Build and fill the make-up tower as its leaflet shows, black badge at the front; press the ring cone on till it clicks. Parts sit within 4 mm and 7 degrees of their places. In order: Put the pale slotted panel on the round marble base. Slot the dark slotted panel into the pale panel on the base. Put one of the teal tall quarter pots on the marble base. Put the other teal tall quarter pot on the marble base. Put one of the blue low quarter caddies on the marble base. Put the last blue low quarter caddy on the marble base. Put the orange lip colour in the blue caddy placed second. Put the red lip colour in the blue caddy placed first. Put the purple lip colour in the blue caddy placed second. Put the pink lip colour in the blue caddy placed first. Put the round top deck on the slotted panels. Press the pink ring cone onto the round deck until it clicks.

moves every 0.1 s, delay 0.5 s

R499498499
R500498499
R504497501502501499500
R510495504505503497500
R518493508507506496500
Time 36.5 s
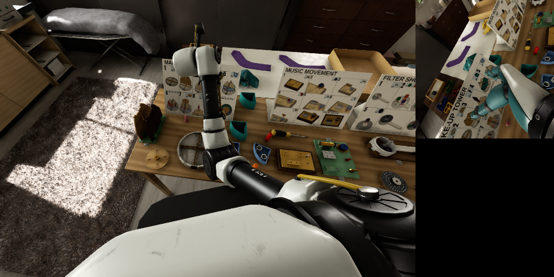C559 R499599399477554581594535504096t515488623i521606624m504606625r487607622l472604602e510608294 E489559

R525490511510508495500
R532487514513509493500
R537483514516509490500
R542478515519510488500
R545473514522510487500
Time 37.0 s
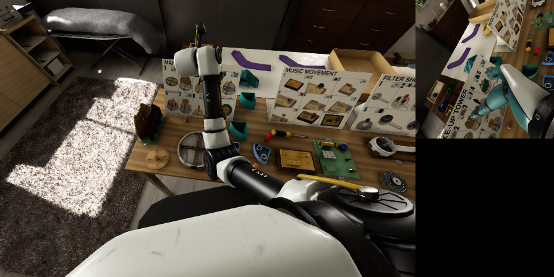C559 R502598400480551584595532503096t515488623i521606624m504606625r487607622l472604602e511609294 E489559

R546468513524508484500
R544464511524506482500
R539461508524503480500
R534458506525500478500
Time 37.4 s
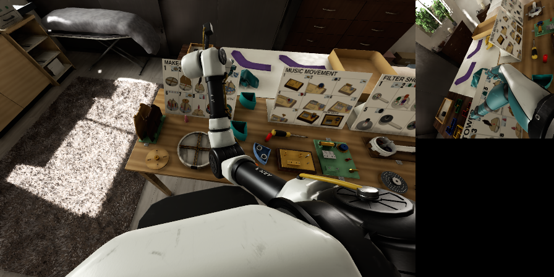C559 R517592407497535594598521496096t515488623i521606624m504606625r487607622l472604602e517611296 E489559

R527460504523496476500
R519464503520492474500
R512469503517489473500
R506477504512487473500
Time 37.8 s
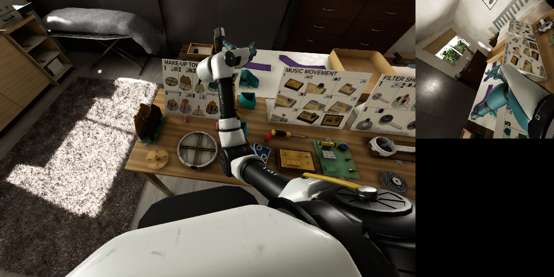C559 R537578413511501599599500489096t515488623i521606624m504606625r487607622l472604602e527612298 E489559

R502487505506485472500
R500496506501484472500
R501506507495484474500
R504515507489485476500
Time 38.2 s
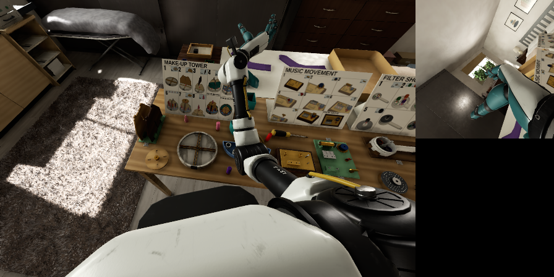C559 R547561415497468595594468492096t515488623i521606624m504606625r487607622l472604602e539613298 E489559

R509523507484487477500e534495496
R515529507481491479500e529495497
R522533506478495481500
R528533504477498484500
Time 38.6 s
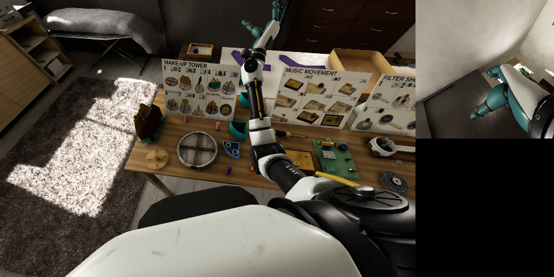C559 R547558418464470588574434508096t515488623i521606624m504606625r487607622l472604602e552613298 E489559

R533532502477501487500
R536530499478504489500
R539527497479507490500
R539523495481508491500
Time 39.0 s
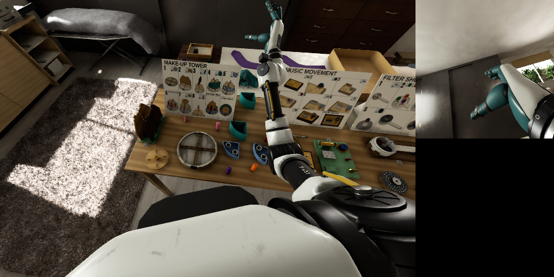C559 R551570422445506583547420537096t515488623i521606624m504606625r487607622l472604602e565611297 E489559

R536518494484509493500
R533514493487509495500
R528510493489508496500
R523506494492507496500
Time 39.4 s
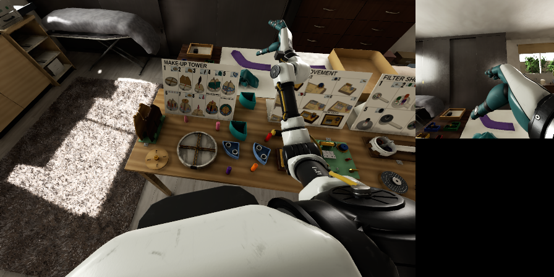C559 R566586423451543576534429562096t515488623i521606624m504606625r487607622l472604602e575608295 E489559

R515503495494505497500
R508501496
R503499498499501500500
hold
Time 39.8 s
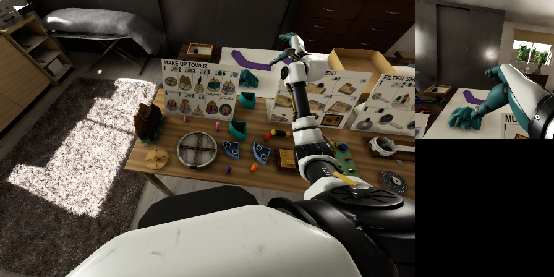C559 R583595420466564569538442573096t515488623i521606624m504606625r487607622l472604602e580605293 E489559

hold
hold
hold
R498497498
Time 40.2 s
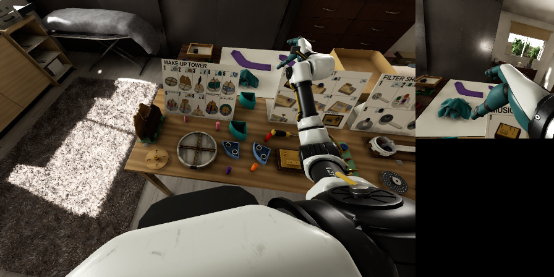C559 R588597419471569566540445574096t515488623i521606624m504606625r487607622l472604602e582604293 E489559

R497496497
R497496497
hold
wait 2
B500504502
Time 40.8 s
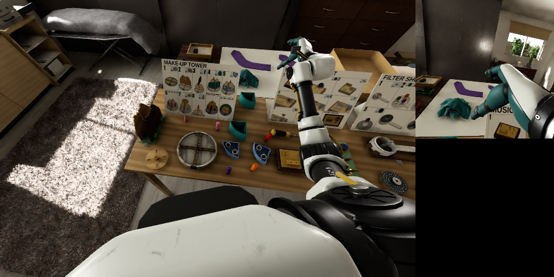C559 R588597419471569567540446574096t515488623i521606624m504606625r487607622l472604602e582604293 E489559

B500511505
R497497498 B500519510
B499527514
B499535518
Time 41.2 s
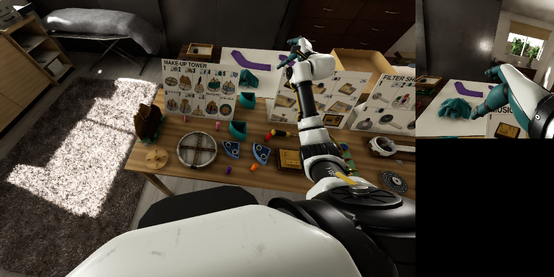C559 R588596418471569566540446574096t515488623i521606624m504606625r487607622l472604602e582604293 E489559

B499542521
B498549525
B497555528
B497560531
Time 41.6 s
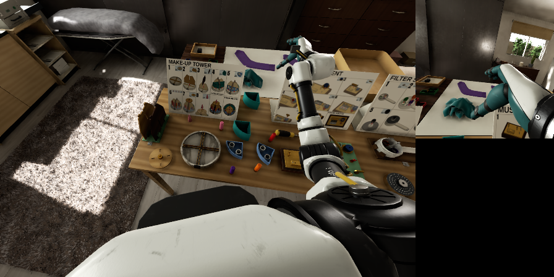C559 R586597418470569566540446574096t515488623i521606624m504606625r487607622l472604602e580605293 E489559

B497564533
B497567534
B497569535
B497570536
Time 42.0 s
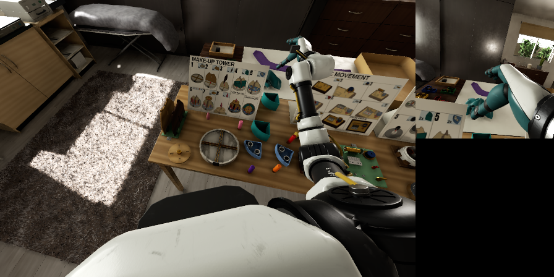C559 R587597418471569566540446574096t515488623i521606624m504606625r487607622l472604602e585605292 E489559

B497572537
B497570536
B496570535
B497566533
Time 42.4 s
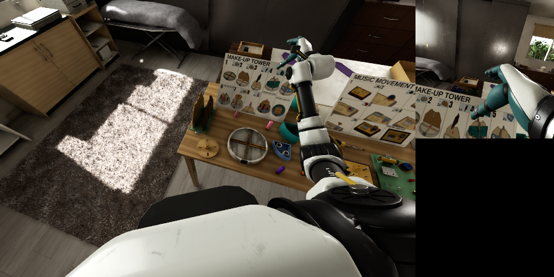C559 R587596418471569566540446574096t515488623i521606624m504606625r487607622l472604602e587605292 E489559

B497563532
B497557530
B498553528
B499546524
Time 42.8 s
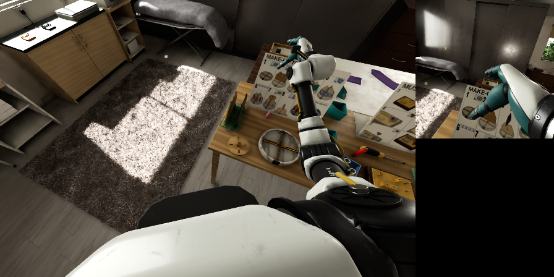C559 R588596418471569566540446574096t515488623i521606624m504606625r487607622l472604602e583604292 E489559

B499540520
B499532516
B499524512
B499516508
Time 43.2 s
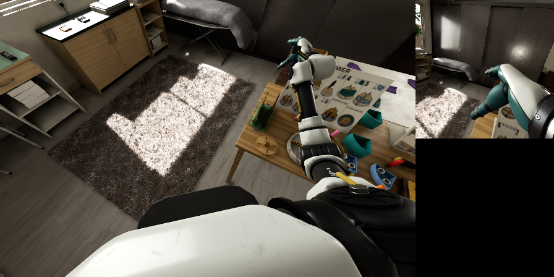C559 R588596418471569567540446574096t515488623i521606624m504606625r487607622l472604602e583604293 E489559

B500508504
hold
hold
hold
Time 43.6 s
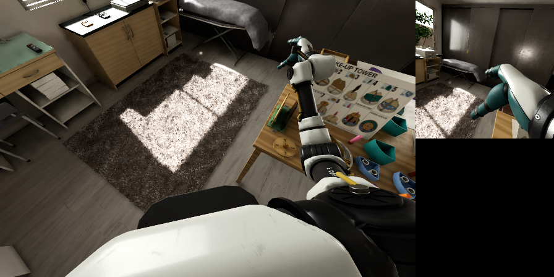C559 R589596418471569567540446574096t515488623i521606624m504606625r487607622l472604602e585604293 E489559

hold
hold
hold
hold
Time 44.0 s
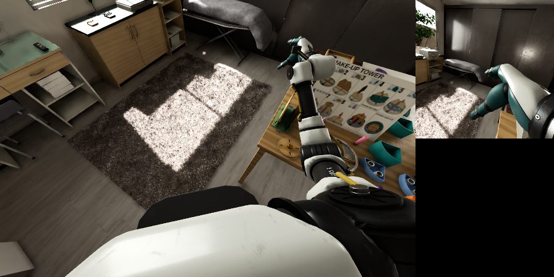C559 R588597418471569566540446574096t515488623i521606624m504606625r487607622l472604602e582604293 E489559

hold
hold
hold
R500503493500507502500t500508501i500493501m500492500r500492500l500494503
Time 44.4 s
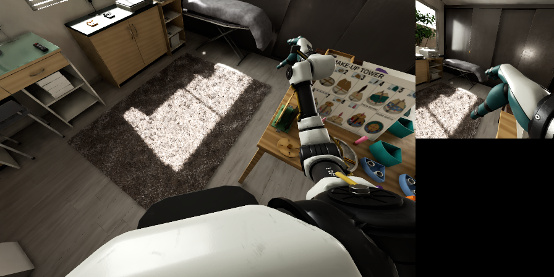C559 R588596418471569566540446574096t515488623i521606624m504606625r487607622l472604602e582605293 E489559

R501509487500514504500t500512501i500488501m500488500r500488500l500491505
R502516481501520507500t500512501i500486501m500488500r500488500
R504518478501524508500t500512500i500488500m500488500r500488500l500494503
R504520477501527509500t500512500i500489500m500488500r500488500l501491503
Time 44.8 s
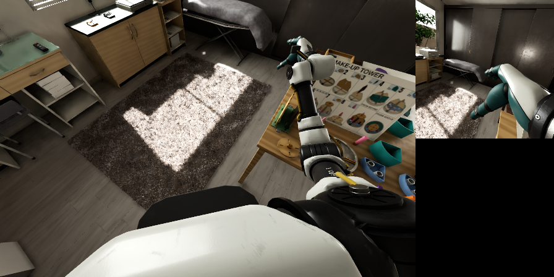C559 R588596418471569566540446574096t515488623i521606624m504606625r487607622l472604602e582604293 E489559

R504521477502529509500t500513500i500489500m500488500r500488500l501490502
R504521477502529509500t500512500i500489500m500488500r500488500l500489501
R504521477501529509500t500511500i500489500m500488500r500488500l500488500
R505521477501530510500t500502500i500498500m500499500r500494500l500493500
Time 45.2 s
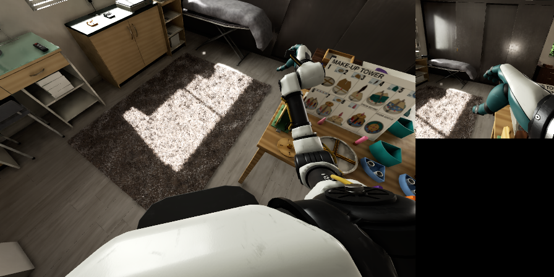C559 R590604411486566574566451557071t515503624i521589626m504591625r488591622l472595607e578612287 E489559

R505521477501529510500t501514498i500493499m500496499r500495500l500493500
R505521478501529509500t500503500i500497500m500497500r500498500
R505521478500529509500t500499500i500499500m500498500
R504520479500528509500t500509498i500493499m500496499
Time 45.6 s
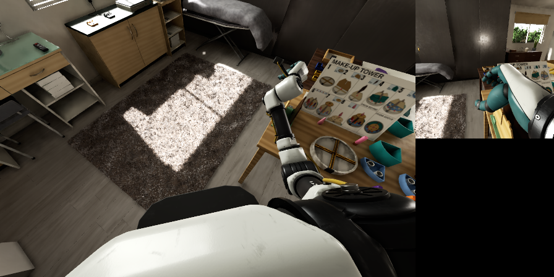C559 R593613402508564576589461523043t515518624i521575626m504576625r488576622l473579609e569619283 E489559

R504518480501526509500t500499500i501500500m500499500
R504516482501523507500i500501500
R503512485500520506500i500503501
R502510488500516505500
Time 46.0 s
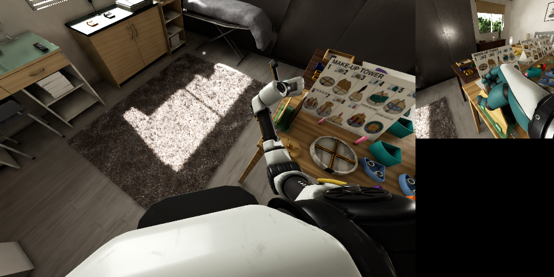C559 R596621394527565571595472490035t515522624i521572625m504574625r488573622l472575609e559620286 E489559

R502507490500512504500
R501503494500507503500
R500500497
hold
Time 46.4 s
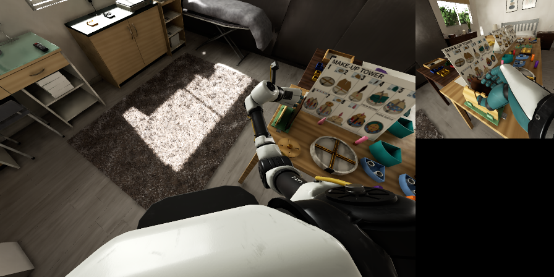C559 R599629386542568560589482458035t515522624i521572625m504573625r488573622l472575609e553619290 E489559

hold
hold
hold
hold
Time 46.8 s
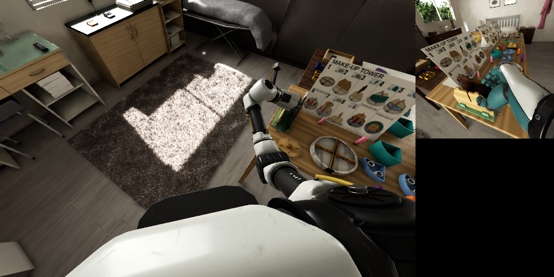C559 R599631384545570555584486448036t515522624i521572626m504573625r488573622l472575609e552617292 E489559

R500498499
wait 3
R505507505
R511517512
R514522515
R513521513
R509517510
R506514507
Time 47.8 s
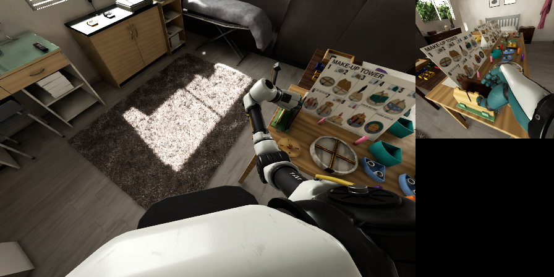C559 R600632384545570555584486448036t515522624i521572626m504573625r488573622l472575609e553617293 E489559

R503512503500500499500
R501510500
R499509499
R499506499
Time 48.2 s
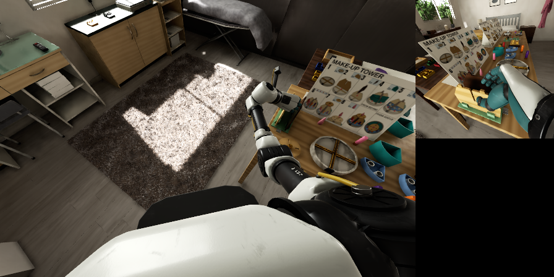C559 R606641390545570555584486448036t515522624i521572626m504573625r488573622l472575609e553613298 E489559

R499503499
hold
hold
hold
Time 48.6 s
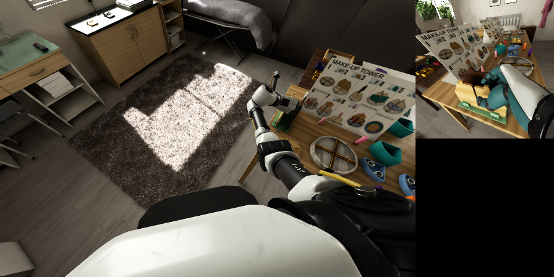C559 R607647392546570555584485448036t515522624i521572626m504573625r488573622l472575609e553611300 E489559

Rt500505500i500493499m500495500r500495500l500495500
hold
Ri500494500m500495500r500495500l500495500
Rt500503500i500496500m500495500r500495500l500495500
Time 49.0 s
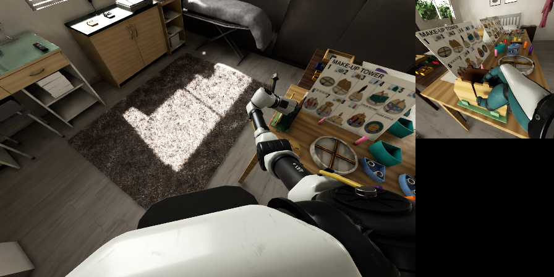C559 R607649392546570555584485448035t515522624i521572626m504573625r488573622l472574609e552611300 E489559

Rt500503500i500496500m500495500r500495500l500495500
Rt500503500i500495500m500495500r500495500l500495500
Rt500503500i500495500m500495500r500495500l500495500
Rt500504500i500495500m500495500r500495500l500495500
Ri500495500m500495500r500495500l500495500
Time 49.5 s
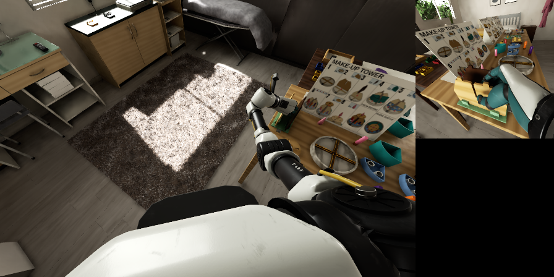C559 R607649392546570555584485448024t515527624i521565625m504567625r488567622l472569609e552611300 E489559

Rt499504500i500495500m500495500r500495500l500495500
Rt499504500i500495500m500495500r500495500l500495500
Rt500504500i500494500m500495500r500494500l500495500
Rt500504500m500495500r500495500l500495500
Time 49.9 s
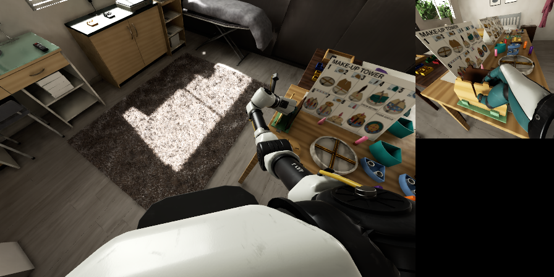C559 R607649392546570555584485448014t516530624i521559625m504560625r488560622l472562609e552611300 E489559

Rt501506498i499496498m500499499r500494500l500494500
Rt502520492i499489494m500497497
Rt504532485i498483491m500494496
Rt504533483i498481490m501492496r501494497
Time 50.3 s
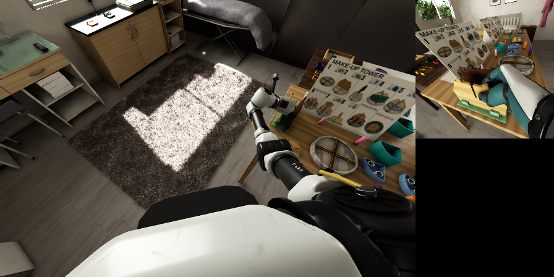C559 R607649392546570555584485448005t515534624i521554626m504554625r488554622l472556609e552611300 E489559

R499497499500500500500t504532484i497480490r501492496
R499494499
R499490499i496479490
R499484499m500492496
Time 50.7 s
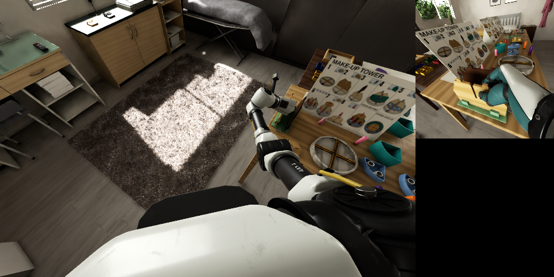C559 R607649392546570555584485448001t515537623i523553625m504552624r487550623l472550609e552611300 E489559

R499478498
R499476498
R499478499
R500483499
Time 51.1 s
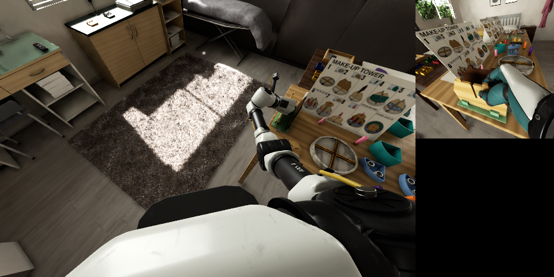C559 R607648392546570554584485448000t516538623i520553625m505552624r486549622l472550609e553611300 E489559

R500490499t502532484i498478489m500494497r502496498
hold
hold
R492490496501494500500
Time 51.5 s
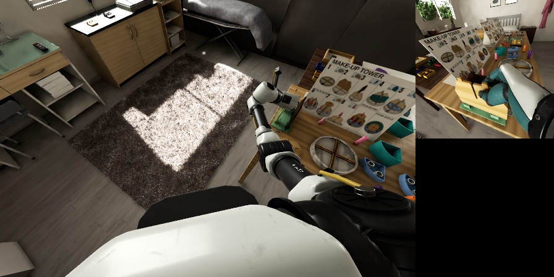C559 R607639392546570555584486448000t516537623i521553626m505551624r487547621l472550609e554611300 E489559

R484482492501487500500
R476474488501480499500
R473470487501477499500
R469469487501474499500
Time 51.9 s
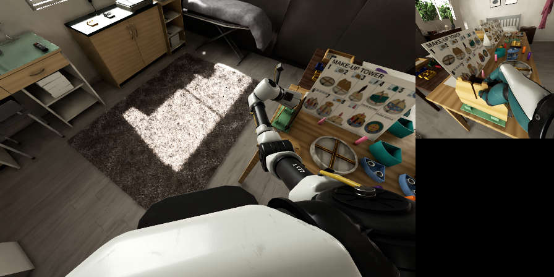C559 R607637392545570555584486449000t516538623i520553626m505551624r488547621l472550609e554611300 E489559

R468470488501473499500
R468475488501472499500t501532484
R469478488502472500500
R468483488502472500500
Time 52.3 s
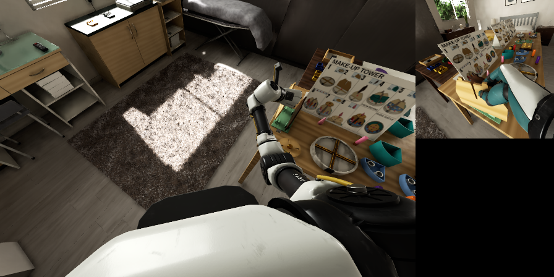C559 R598629389531569565594485471000t516538623i520553626m505551624r488547621l472550609e557620287 E489559

R468487488502473500500
R469492489501474500500
R472495490501475500500
R475497492501478500500
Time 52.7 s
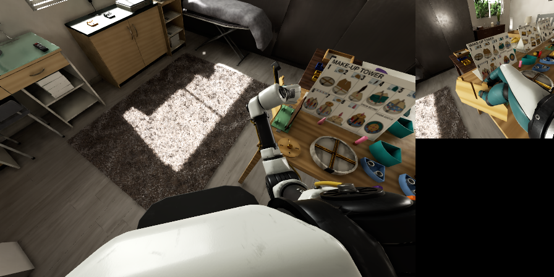C559 R584619384504568573598485510000t516538623i520553626m505551624r488547621l472550609e562625274 E489559

R479498493501482500500
R483498495501486500500t500531484
R486499496501488501500
R492499498501493501500
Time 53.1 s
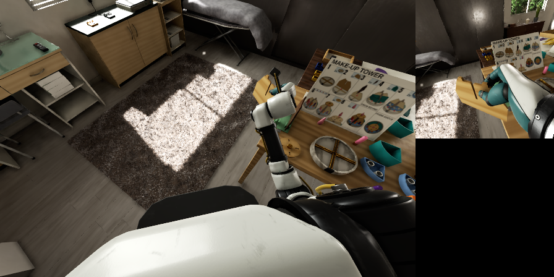C559 R569615380474567569586483549000t516538623i520553626m505551624r488547621l472550609e569626265 E489559

R497499499
hold
hold
hold
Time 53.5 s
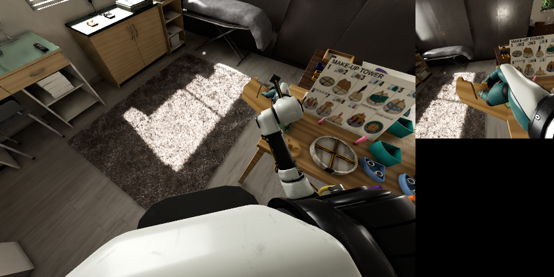C559 R562615378460566564575483564000t516538623i520553626m505551624r488547621l472550609e575624260 E489559

hold
hold
R499499500
hold
R498499500
Rt500531484i499477488m500495497r501497498
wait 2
B498498498
B495493495
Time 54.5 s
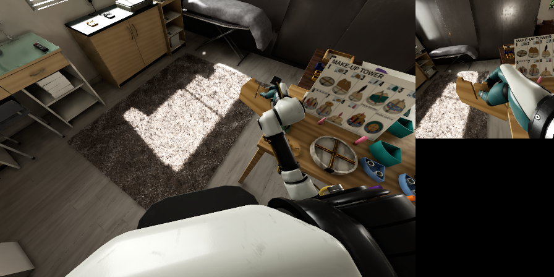C559 R562615378460566564574483565000t516538623i520553626m505551624r488547621l472550609e576624260 E489559

B491488492
B487484489
B484480486
B481476484
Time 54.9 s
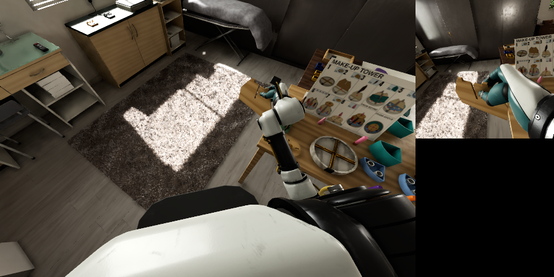C559 R562615378460566564574483565000t515538623i520553626m504551624r488548621l472550609e576624259 E489559

B478473481
Rt499531485m500495498r500497498 B476471479
B474468477
B472466477
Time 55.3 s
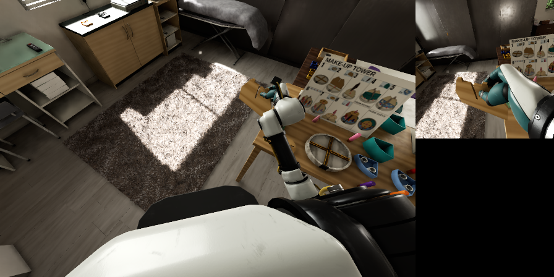C559 R562616377460566564575483565000t515538623i520553626m504551624r488548621l472550609e579624258 E489559

B471466476
B472466476
B473466476
B473467477
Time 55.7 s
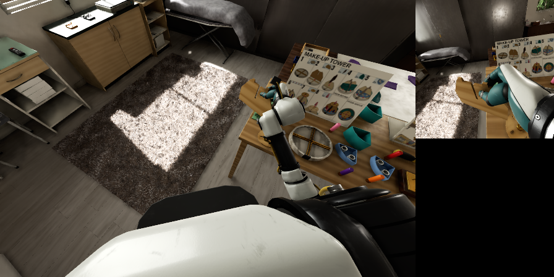C559 R562615378460566564574483565000t515538623i520553626m504552624r488549621l472550609e578624257 E489559

B474468477
B476471479
B479474481
B482477484
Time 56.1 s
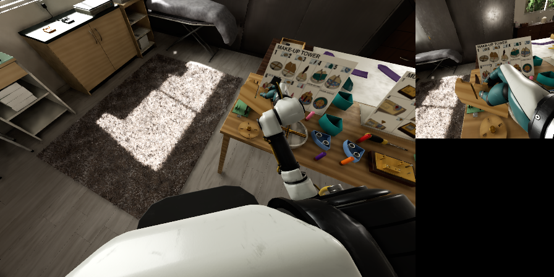C559 R561615378460566564574483565000t514538623i520553626m503552624r487550621l472550609e575624260 E489559

B485480487
B488485490
B492490493
B495495496
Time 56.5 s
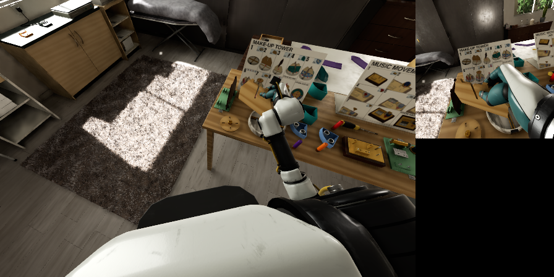C559 R561615378460566564574483565000t514538623i520553626m503552624r487550621l472550609e576624259 E489559

hold
hold
hold
hold
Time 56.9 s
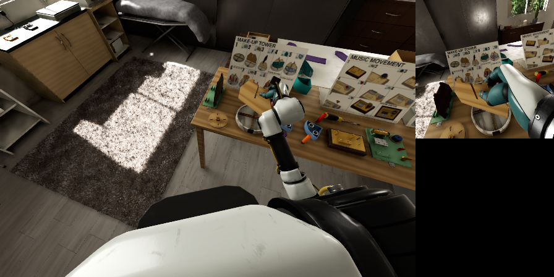C559 R561615378460566564574483565000t514538623i520553626m503552624r487550621l472550609e575624260 E489559

hold
hold
hold
hold
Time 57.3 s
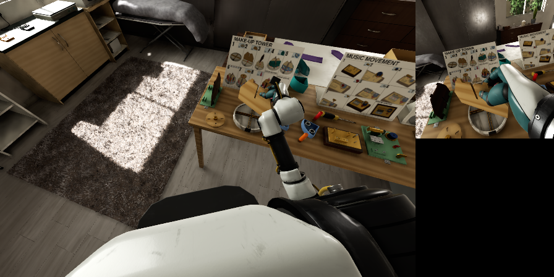C559 R561615378460566564574483565000t514538623i520553626m503552624r487550621l472550609e575624260 E489559

hold
hold
R503507505500493500500
R508517511501486500500
